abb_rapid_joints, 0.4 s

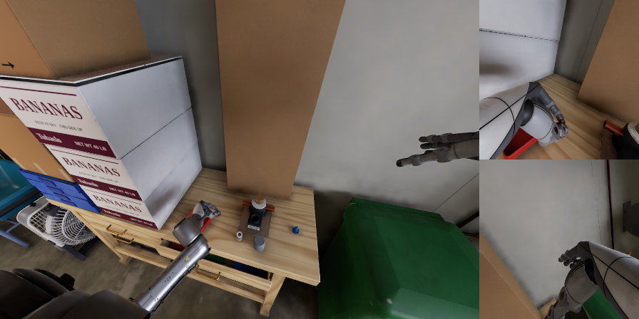R joints 38 65 4 130 -125 88 -77, 571 -253 564, 53 60 -60, 77 -64 4, 104, tips 9 -10 133, 25 112 135, 7 113 135, -11 113 131. L joints -10 20 -18 109 -18 -46 102, 552 295 93, 56 -44 -71, -61 -79 1, 1, tips 16 -37 134, 17 -60 135, 7 -49 68, -11 -47 60. Torso joints 898. Camera 135 27 789, 74 26 -62, 33 -94 0
T_ROB_R: MoveAbsJ [37.8,64.8,4.0,130.0,-125.0,88.2,-77.1], vmax, fine, tool0;
T_ROB_R: g_MoveTo 103.7;
T_ROB_R: Set_thumb [8.8,-9.9,133.1];
T_ROB_R: Set_index [24.9,112.2,134.9];
T_ROB_R: Set_middle [6.5,112.7,135.3];
T_ROB_R: Set_ring [-11.4,113.1,131.4];
T_ROB_L: MoveAbsJ [-9.9,20.2,-18.5,109.1,-17.7,-46.5,101.8], vmax, fine, tool0;
T_ROB_L: g_MoveTo 1.3;
T_ROB_L: Set_thumb [16.3,-36.8,133.8];
T_ROB_L: Set_index [17.4,-60.1,135.3];
T_ROB_L: Set_middle [7.2,-48.5,67.9];
T_ROB_L: Set_ring [-10.9,-46.8,60.1];
Set_torso [898.2];

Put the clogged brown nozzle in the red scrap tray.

T_ROB_R: MoveAbsJ [37.8,64.8,3.9,130.0,-125.0,88.2,-77.2], vmax, fine, tool0;
T_ROB_L: MoveAbsJ [-13.6,16.8,-9.6,106.3,-24.2,-46.2,107.9], vmax, fine, tool0;
T_ROB_L: g_MoveTo 0.0;
T_ROB_L: Set_thumb [19.9,-70.0,118.6];
T_ROB_L: Set_index [24.6,-27.2,117.4];
T_ROB_L: Set_middle [7.2,-48.2,68.0];
T_ROB_L: Set_ring [-10.9,-46.6,60.1];
